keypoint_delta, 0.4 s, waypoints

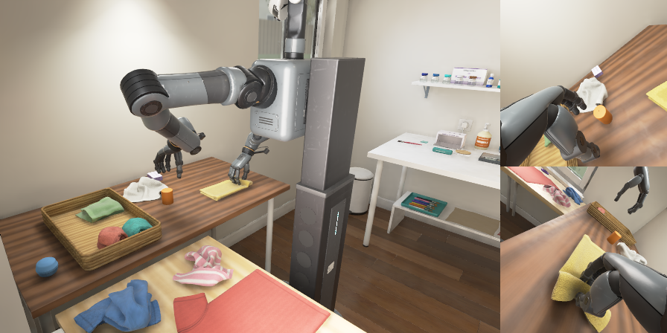R -34 619 1409, 0 100 -1, -72 -1 -69, 15, tips 18 35 121, 25 65 124, 6 68 123, -14 66 121. L -299 467 1144, -1 100 0, 75 1 -67, 69, tips 17 -4 123, 27 -89 124, 6 -90 124, -16 -90 121. Base. Camera 1378, 1 36 93, 100 -2 0

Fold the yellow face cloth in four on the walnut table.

R504503505490500489512501510t500505499i500494499m500496500r500496500 L500500501503500496497500502t500500500i500500500m500500500r500500500 B500500500
